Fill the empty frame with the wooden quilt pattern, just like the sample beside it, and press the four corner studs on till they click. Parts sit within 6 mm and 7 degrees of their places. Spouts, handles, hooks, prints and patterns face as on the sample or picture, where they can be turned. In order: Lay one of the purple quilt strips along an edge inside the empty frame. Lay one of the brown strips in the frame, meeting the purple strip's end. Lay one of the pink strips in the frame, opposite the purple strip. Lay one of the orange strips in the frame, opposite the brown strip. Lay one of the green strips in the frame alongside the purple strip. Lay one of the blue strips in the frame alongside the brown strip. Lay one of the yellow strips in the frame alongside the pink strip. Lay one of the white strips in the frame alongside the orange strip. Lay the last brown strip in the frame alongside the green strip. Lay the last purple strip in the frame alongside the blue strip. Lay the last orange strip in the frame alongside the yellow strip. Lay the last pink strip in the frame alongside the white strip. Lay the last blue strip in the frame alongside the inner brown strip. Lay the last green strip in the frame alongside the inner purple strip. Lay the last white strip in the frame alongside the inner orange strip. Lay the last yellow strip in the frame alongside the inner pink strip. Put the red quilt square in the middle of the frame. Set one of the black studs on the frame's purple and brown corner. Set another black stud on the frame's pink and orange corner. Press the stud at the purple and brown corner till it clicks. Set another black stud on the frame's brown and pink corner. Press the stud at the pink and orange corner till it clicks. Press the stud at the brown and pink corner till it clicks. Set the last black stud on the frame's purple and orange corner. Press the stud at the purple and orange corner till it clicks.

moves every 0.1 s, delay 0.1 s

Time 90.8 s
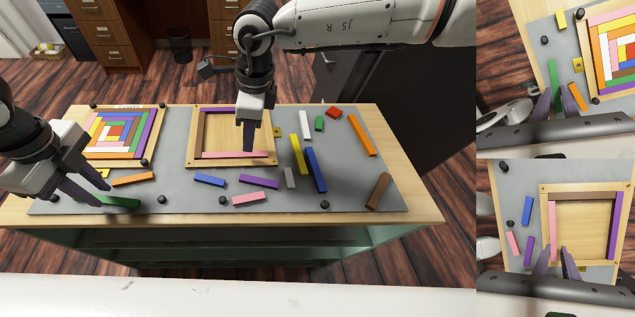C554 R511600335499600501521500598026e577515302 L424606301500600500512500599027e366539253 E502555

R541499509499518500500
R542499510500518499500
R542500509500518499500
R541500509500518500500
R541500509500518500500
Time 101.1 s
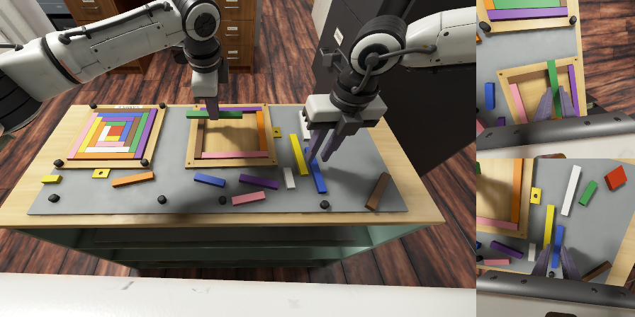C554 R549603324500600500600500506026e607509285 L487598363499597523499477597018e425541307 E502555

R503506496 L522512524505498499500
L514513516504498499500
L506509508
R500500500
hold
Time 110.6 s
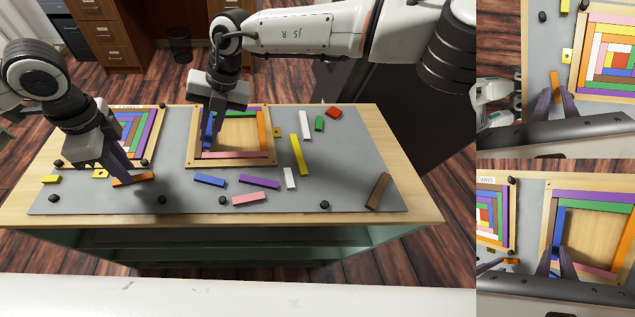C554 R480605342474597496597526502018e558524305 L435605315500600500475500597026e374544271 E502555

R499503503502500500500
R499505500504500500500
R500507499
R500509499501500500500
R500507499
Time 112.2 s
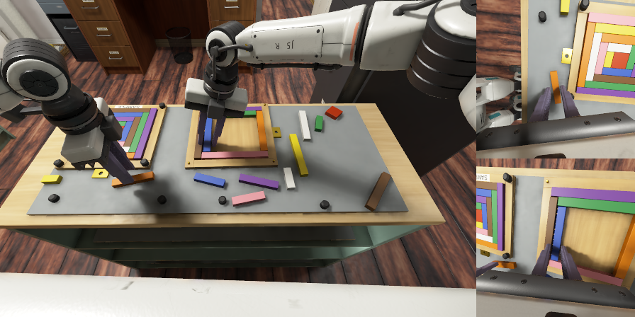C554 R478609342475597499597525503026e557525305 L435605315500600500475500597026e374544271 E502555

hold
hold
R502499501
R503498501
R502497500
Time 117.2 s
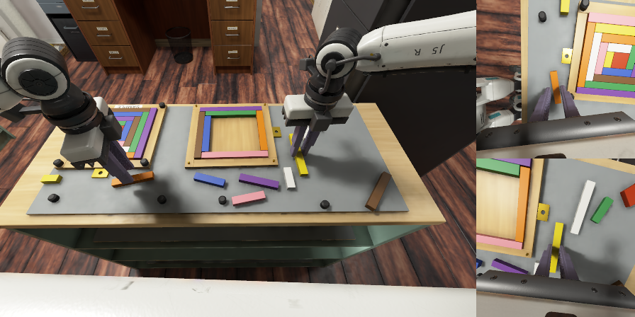C554 R541610334500600500600500507018e598514293 L435605315500600500475500597026e374544271 E502555

R497477500499496500500
R494480501498492500500
R490485501497488500500
R487490501497484500500
R484494501496482500500
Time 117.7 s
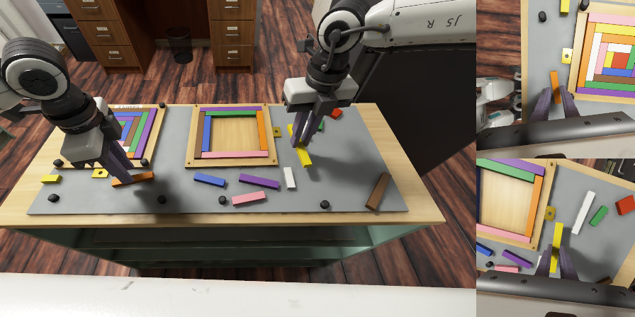C554 R538600335500600497598501521018e595511294 L435605315500600500475500597026e374544271 E502555

R481497502496482501500
R480499502496482501500e481502509
R481500502497482502500
R481500502497482502500
R481500502497482502500
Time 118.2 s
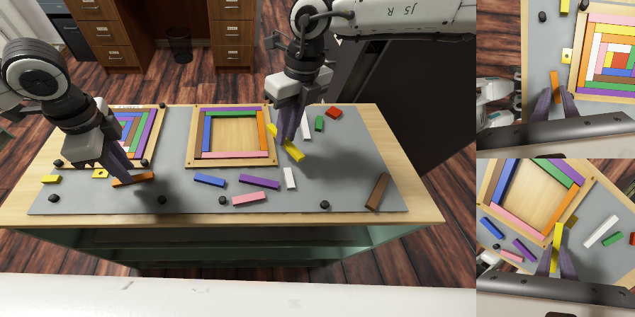C554 R528599336500599490585505553018e585514299 L435605315500600500475500597026e374544271 E502555

R480500502496482502500
R480500502496482502500
R481500502497482503500
R481500502497483503500
R481500502496483503500
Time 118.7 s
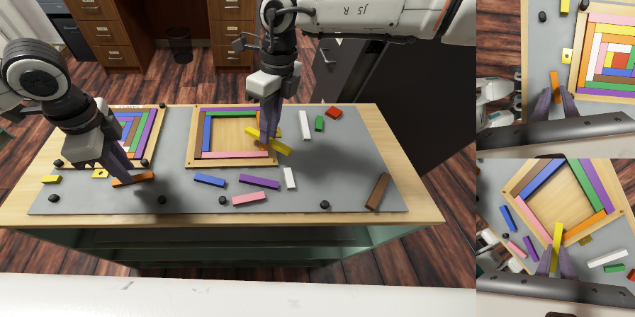C554 R517599337500599483562513578018e573519303 L435605315500600500475500597026e374544271 E502555

R481500501496482504500
R481500501497482504500
R480500502497483504500
R480501502496483504500
R481503502496482504500
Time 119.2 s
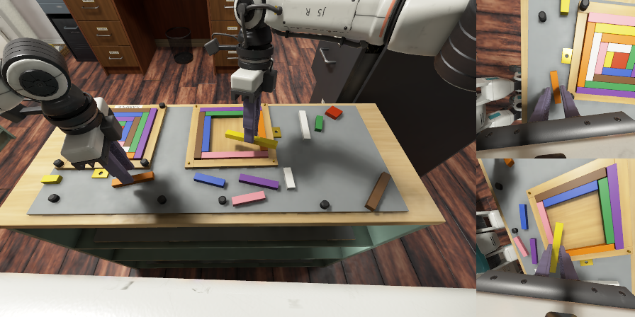C554 R506599338500597476532523592018e560524305 L435605315500600500475500597026e374544271 E502555

R483505502497482505500
R485507501497483505500
R489510501497486504500
R493511501498489503500
R497507501499494502500
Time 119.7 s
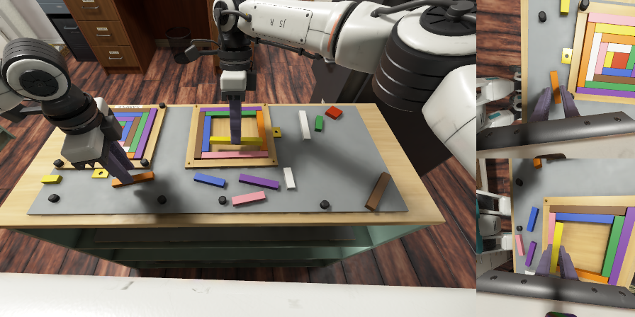C554 R498603338501595469501531595018e548531304 L435605315500600500475500597026e374544271 E502555

hold
hold
hold
R501503500500500498500
R502505500500500496500
R500504500
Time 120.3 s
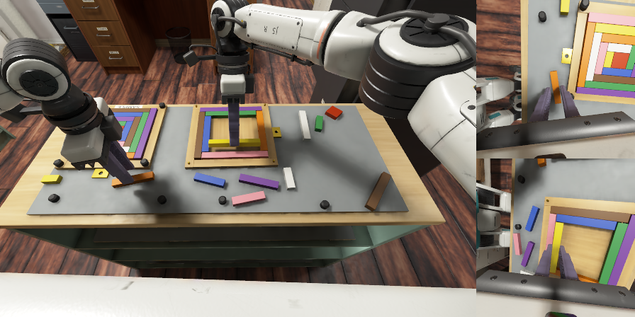C554 R498604339502595469498531595018e545532304 L435605315500600500475500597026e374544271 E502555

R498502500
R498503499500500502500
R500505499500500504500
R501507499
R501509499
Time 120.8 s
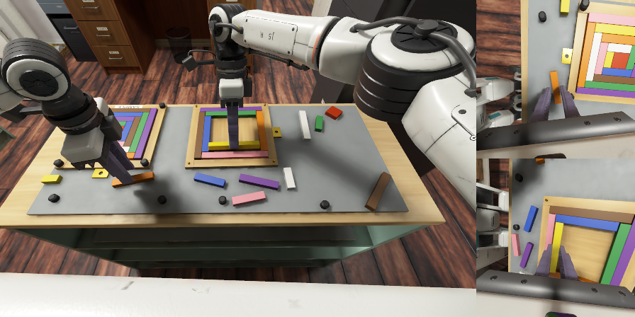C554 R498607338501595469497531595018e548533304 L435605315500600500475500597026e374544271 E502555

hold
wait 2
R500500500500500500510
R500500500500500500508
hold
hold
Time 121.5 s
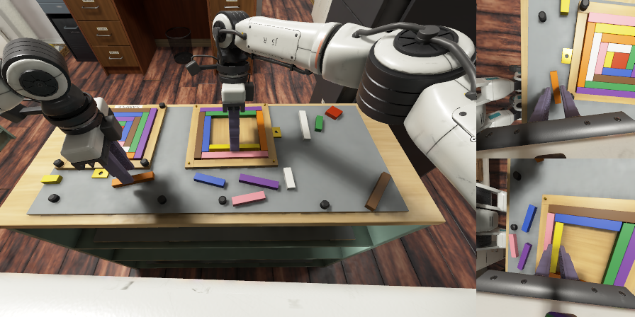C554 R498609338501595469497531595018e548534304 L435605315500600500475500597026e374544271 E502555

hold
hold
hold
R500500496
R500500493
R501500495
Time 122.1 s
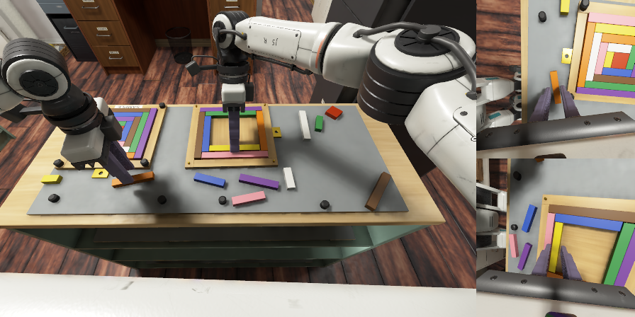C554 R498609337501595469497531595026e550533305 L435605315500600500475500597026e374544271 E502555

R501500498
hold
hold
R499499502
R499498503
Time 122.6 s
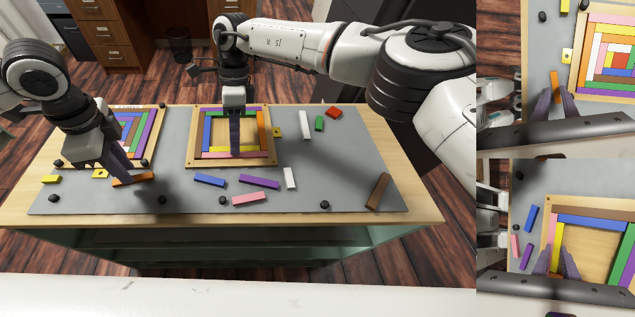C554 R498609336501595469497531595026e550533305 L435605315500600500475500597026e374544271 E502555

R500496502
R501494501
R503489502500503499500
R506485503501507498500
R511486505503512497500
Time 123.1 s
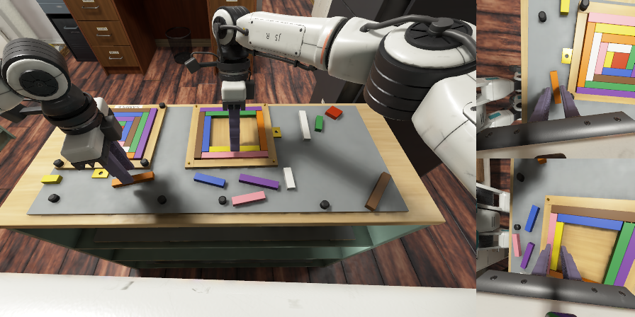C554 R499605337501595469501531595026e551530305 L435605315500600500475500597026e374544271 E502555

R515490506503515495500
R518494508503517495500
R520496510503518495500
R522498510504518496500
R522500510504517496500e517491500
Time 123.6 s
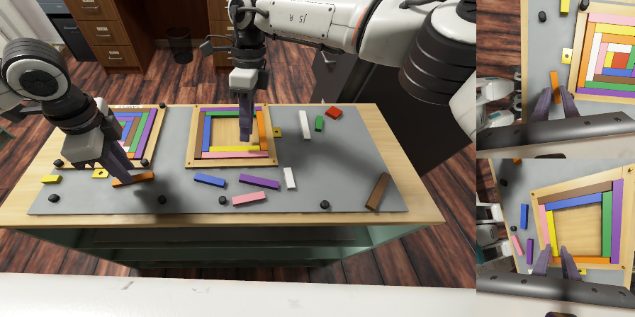C554 R508600342500597475532524592026e561526305 L435605315500600500475500597026e374544271 E502555

R522500510503517496500
R520500510503517496500
R521500510504518496500
R522500510504518497500
R522500510503517497500
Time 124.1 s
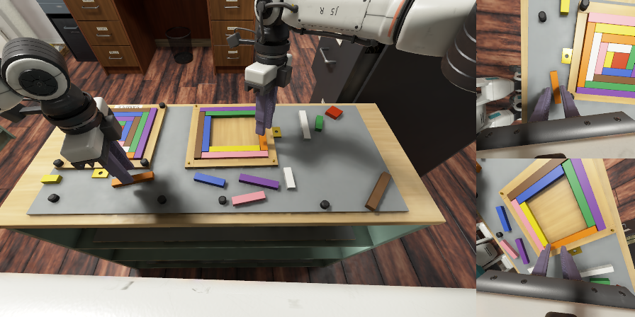C554 R520600347500598482562514577026e570522304 L435605315500600500475500597026e374544271 E502555

R521500511503517497500
R521500510503518497500
R522500510504518497500
R522500510504517498500
R521500510503517498500
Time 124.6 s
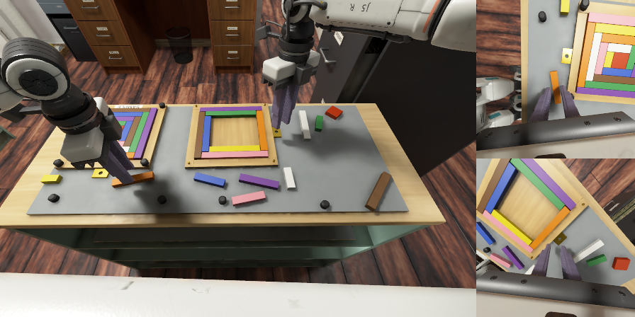C554 R531600353500599488584506553026e578520302 L435605315500600500475500597026e374544271 E502555

R521500510503518498500
R521500511504518498500
R521501510504518499500
R522502510504518499500
R520504509503518499500
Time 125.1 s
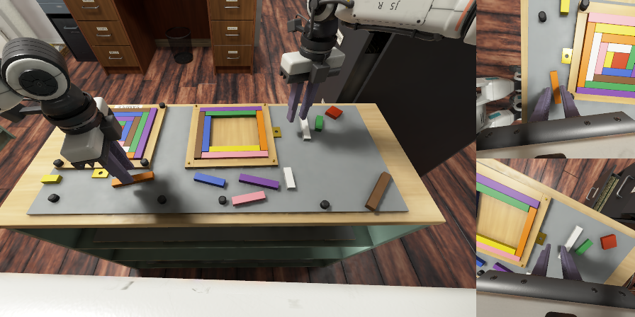C554 R543601358500600495598501522026e585519300 L435605315500600500475500597026e374544271 E502555

R516507508503517500500
R512510505503514500500
R508510503502511499500
R504506502501506499500
R500502501501502500500
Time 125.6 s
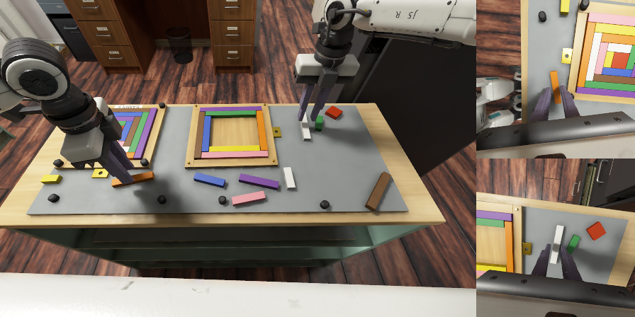C554 R550605361500600499600500495026e588520299 L435605315500600500475500597026e374544271 E502555

hold
R500499500
hold
hold
R500507500
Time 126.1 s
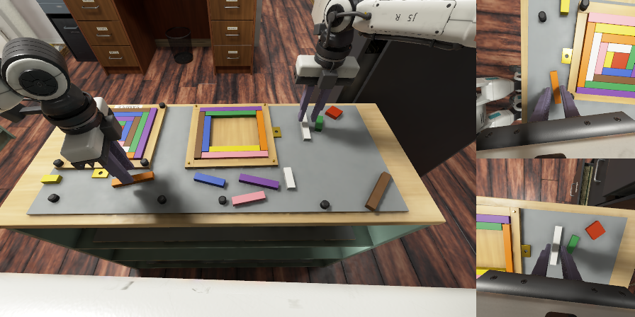C554 R550605362500600500600500495026e588520299 L435605315500600500475500597026e374544271 E502555

R500514500
R500515500
R500510500
Re498499501
R501501500
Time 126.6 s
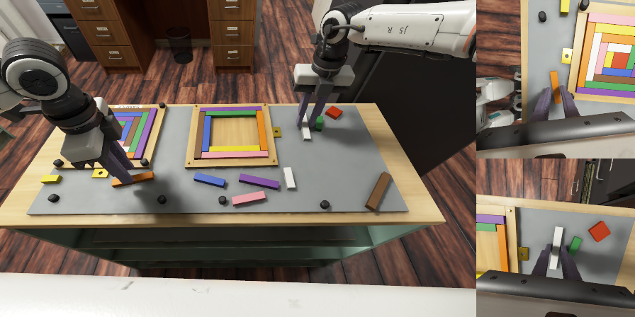C554 R550610362500600500600500495026e588523300 L435605315500600500475500597026e374544271 E502555

hold
hold
R500500500500500500474
hold
hold
hold
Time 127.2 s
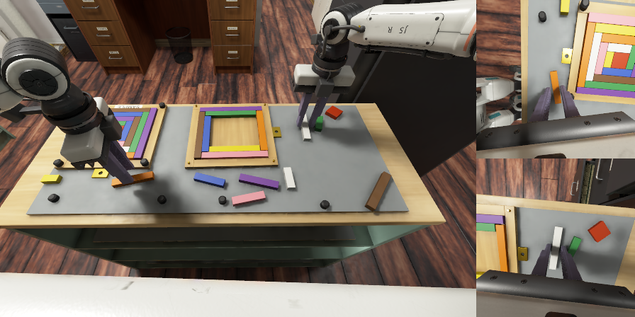C554 R550610362500600500600500495018e588522300 L435605315500600500475500597026e374544271 E502555

hold
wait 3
R499490500
R499481500
R495478499500500499500
R488481497500499497500
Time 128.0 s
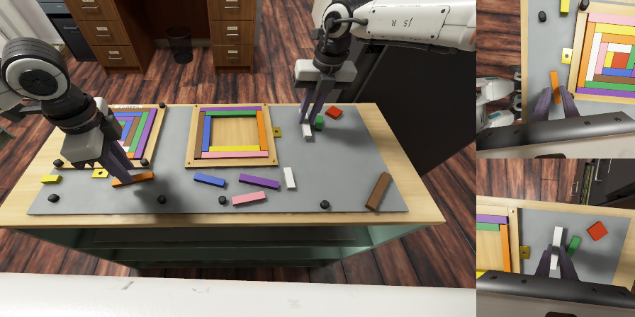C554 R550605362500600500600500495018e588519299 L435605315500600500475500597026e374544271 E502555

R478485496500498494500
R470489495500498493500
R463494493499498492500
R458497493500498493500
R456500493500498493500
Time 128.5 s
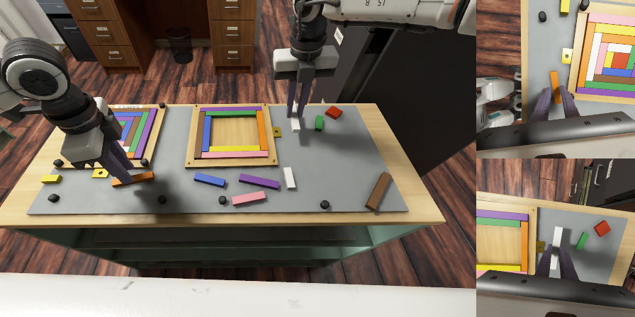C554 R535599359512599500599488498018e571516303 L435605315500600500475500597026e374544271 E502555

R457502492500498493500
R460505492500498493500
R466507494500498493500
R475509496500499494500
R484510497500499495500
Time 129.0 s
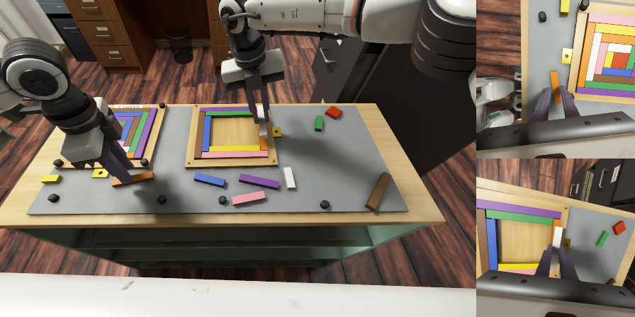C554 R514601355525597500597475502018e548520303 L435605315500600500475500597026e374544271 E502555

R493507499
R498503500
hold
hold
R500502502503500500500
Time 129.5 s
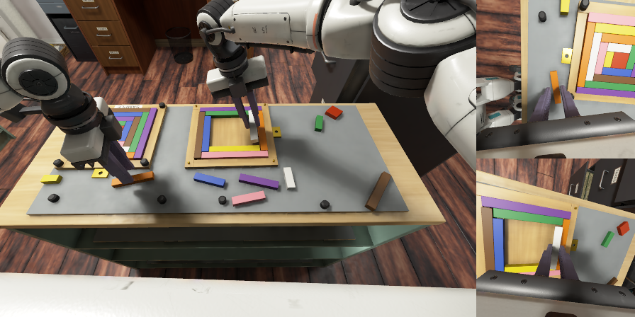C554 R511604355528596501596472502018e544522303 L435605315500600500475500597026e374544271 E502555

R501505502505499500500
R501504499
R501502497
R501502498497500500500
R501504500495500500500
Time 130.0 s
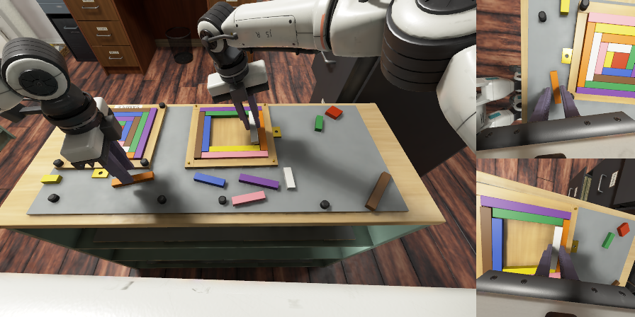C554 R511605354528596505596472502018e546522303 L435605315500600500475500597026e374544271 E502555

R500508501
R500509501
R500506501
R500502501
hold
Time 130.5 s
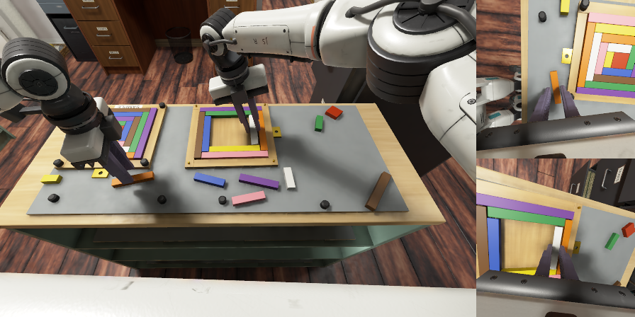C554 R511608355528596501596472503018e544525303 L435605315500600500475500597026e374544271 E502555

hold
R500500500500500500510
R500500500500500500508
hold
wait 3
R502500500
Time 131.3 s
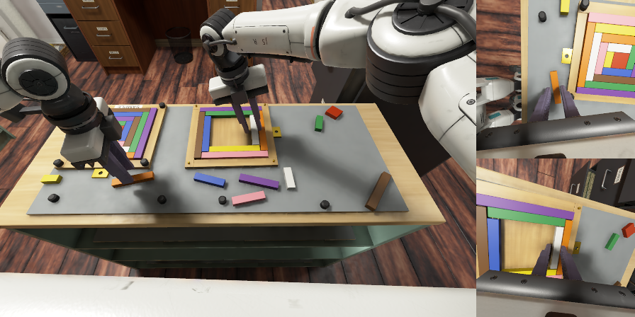C554 R511608355528596501596472503026e544525303 L435605315500600500475500597026e374544271 E502555

R506500500
R507500500
hold
hold
R500500500
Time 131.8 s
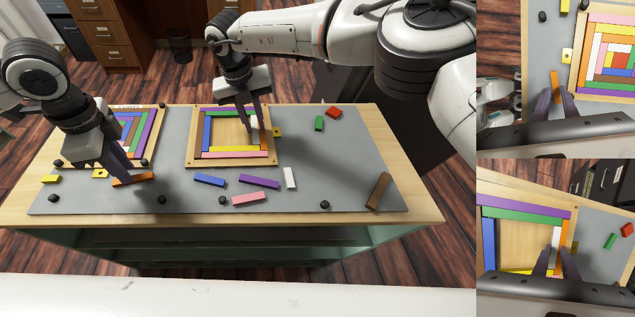C554 R513608355528596501596472503026e547524304 L435605315500600500475500597026e374544271 E502555

hold
R499500500
R498499500
R497497500
R498495500
R502491498500501500500
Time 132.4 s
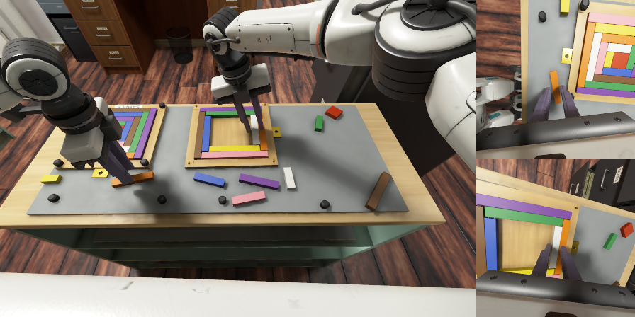C554 R512607355528596501596472503026e546524303 L435605315500600500475500597026e374544271 E502555

R508486495501503501500
R516484490501506502500e526476499
R525486485502509504500
R532491480502510504500
R537495475502510504500
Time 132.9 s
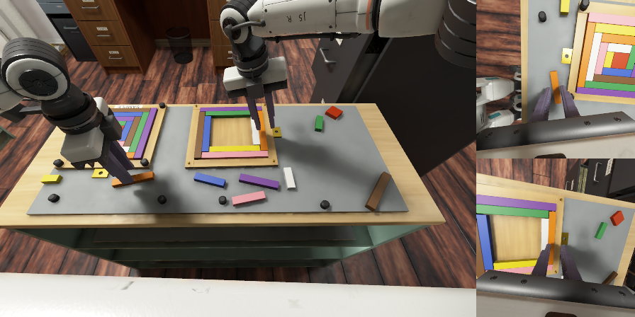C554 R523600348524597501597477491026e563512302 L435605315500600500475500597026e374544271 E502555

R539498473501510504500
R541499472501511504500
R541500473501511504500
R541501473501510504500
R541501472501510504500
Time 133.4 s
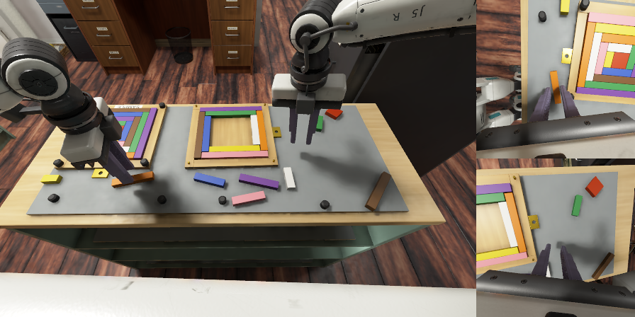C554 R545600334516599501595485471026e591505293 L435605315500600500475500597026e374544271 E502555

R540500472500511504500
R540500473500511504500e548508469
R540500474500510504500e549515465
R541501473500510504500e548522460
R541501473500511504500e543522456
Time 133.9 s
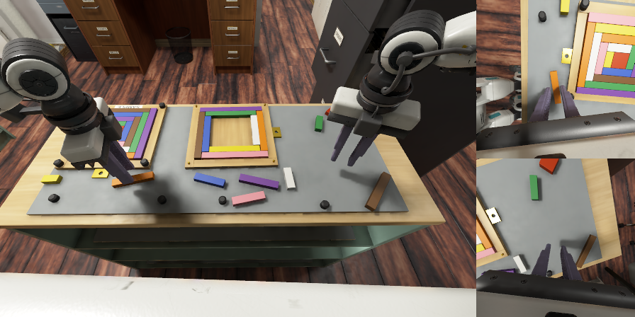C554 R567600319507600501588494452026e618510274 L435605315500600500475500597026e374544271 E502555

R539504475500511503500e536523456
R534506478500510503500e529526459
R527510482499509503500
R520511488499508503500
R511510492499505502500
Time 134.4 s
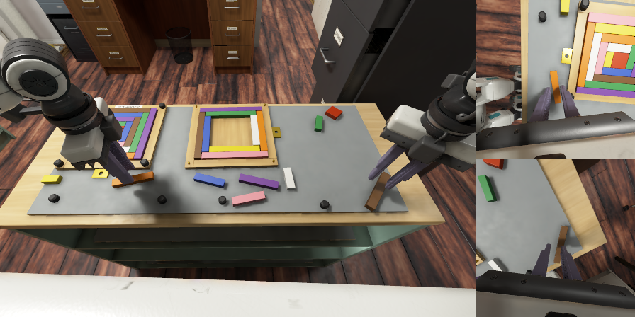C554 R583604308500600500578500437026e633522253 L435605315500600500475500597026e374544271 E502555

R504505497500502500500
hold
hold
hold
hold
hold
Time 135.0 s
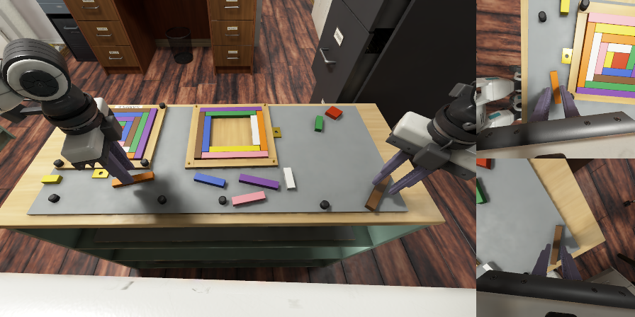C554 R585605307500600500577500436026e634523252 L435605315500600500475500597026e374544271 E502555

R501500500
hold
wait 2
R500507500
R500513500
R500514500
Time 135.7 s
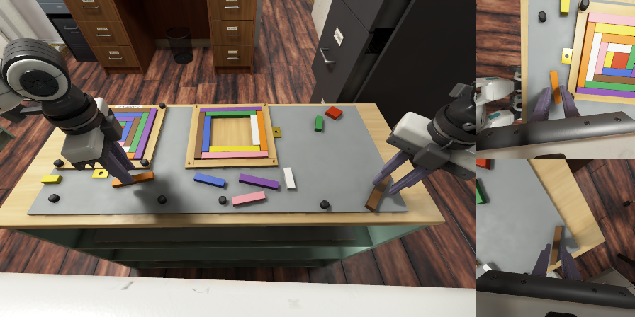C554 R585607307500600500577500436026e634524253 L435605315500600500475500597026e374544271 E502555

R500510500e501506500
Re501505499
Le501498501
hold
hold
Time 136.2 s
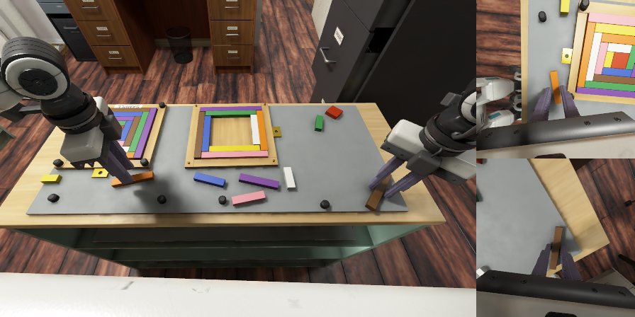C554 R585610307500600500577500436026e634525253 L435605315500600500475500597026e374543271 E502555

hold
L500500500
R500500500500500500474
hold
hold
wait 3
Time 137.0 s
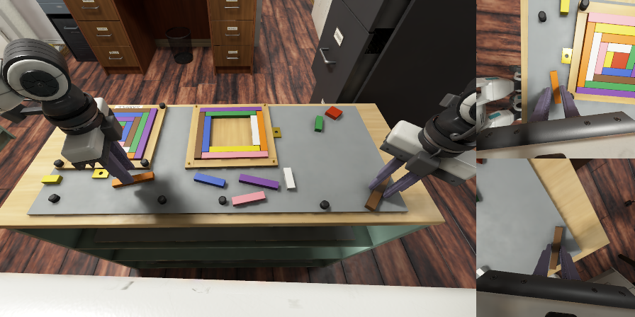C554 R585611307500600500577500436018e633525253 L435605315500600500475500597026e374544271 E502555

hold
hold
R500490500
R499480500
R494476503500502500500
R488478508501505500500
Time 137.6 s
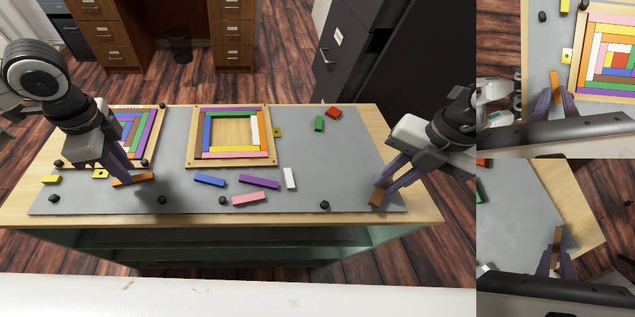C554 R584604308500600500576500435018e633524253 L435605315500600500475500597026e374544271 E502555

R478482515502508500500
R469487520503510500500
R462493525504511501500
R457496529504511501500
R455498530504511501500
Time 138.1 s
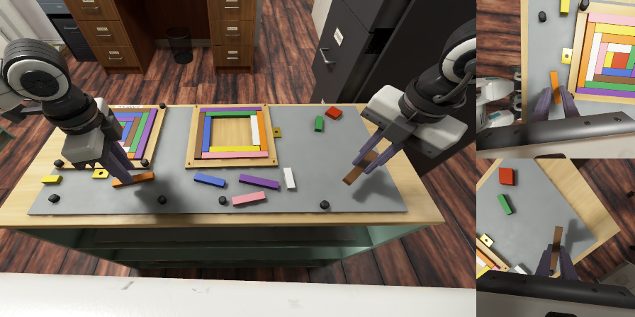C554 R566598320500600506563504422018e624517269 L435605315500600500475500597026e374544271 E502555

R454500529504511502500
R455500529504510502500e465492535
R455500529504510502500
R455499530504511502500
R455500530504511502500
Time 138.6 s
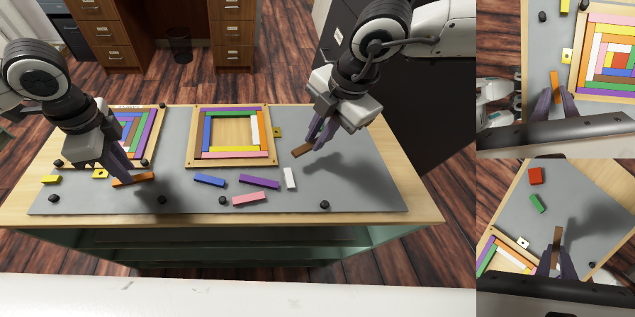C554 R542597335500599512545511411018e604514289 L435605315500600500475500597026e374544271 E502555

R455500530504511502500
R455500529504511502500
R455499529504511502500
R456500530504510502500
R456501530505510502500
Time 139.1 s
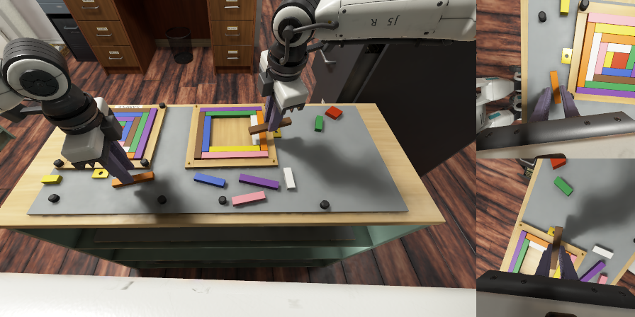C554 R517598351500598517526517405018e580516301 L435605315500600500475500597026e374544271 E502555

R456503530505511503500
R460505527505511503500
R466508523504510503500
R476512518504508502500
R485513512503507502500
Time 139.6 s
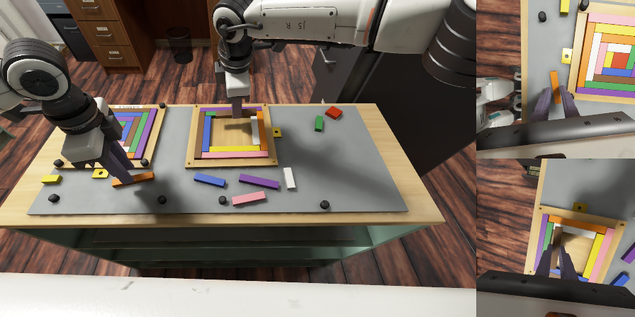C554 R497601364500597524506524403018e557522305 L435605315500600500475500597026e374544271 E502555

R493508506
R499503502
hold
hold
R500503500500500502500
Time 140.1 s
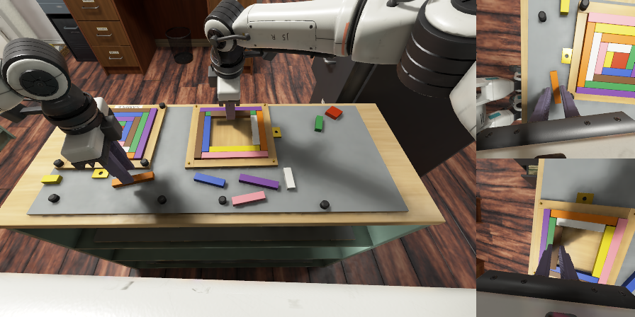C554 R495604366499597526503526403018e555524305 L435605315500600500475500597026e374544271 E502555

R500505499500500504500e509499500
R502504499
R504502501
R502502501500500498500
R500504501500500496500
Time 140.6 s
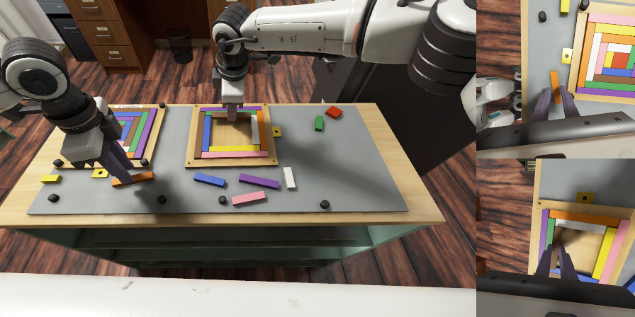C554 R495605366496597526502526403018e557524305 L435605315500600500475500597026e374543271 E502555

R499508501
R499510501
R499506500
hold
R500500500
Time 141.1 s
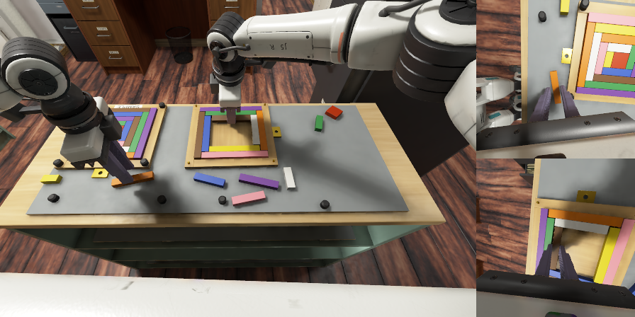C554 R495608366499597526503526403018e554525305 L435605315500600500475500597026e374543271 E502555

hold
R500500500500500500510
R500500500500500500508
hold
hold
hold
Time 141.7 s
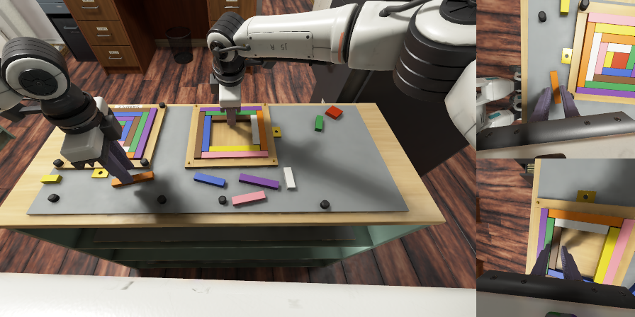C554 R495608366499597526503526403028e554525305 L435605315500600500475500597026e374543271 E502555

R500500503
R500500507
hold
hold
hold
